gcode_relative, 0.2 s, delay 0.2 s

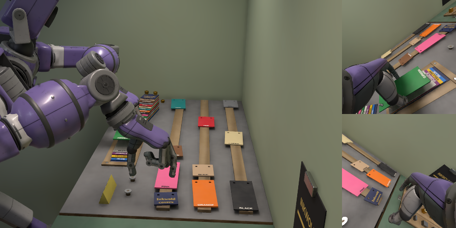R 412 -406 121, 1 0 -100, 96 -28 0, 49, tips 15 3 124, 15 90 126, 6 44 74, -10 40 66. L 397 2 64, 1 0 -100, -96 28 -1, 36, tips 15 -12 124, 15 -79 125, 6 -45 63, -10 -42 56. Base. Camera 286 -1202 558, 19 92 -35, 98 -21 0

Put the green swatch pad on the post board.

T1 G91 G1 X0.0 Y0.0 Z0.0 A0.0 B0.0 C0.0 S48.7
T2 G91 G1 X-0.1 Y-0.3 Z-11.6 A-0.3 B0.1 C0.0 S20.3
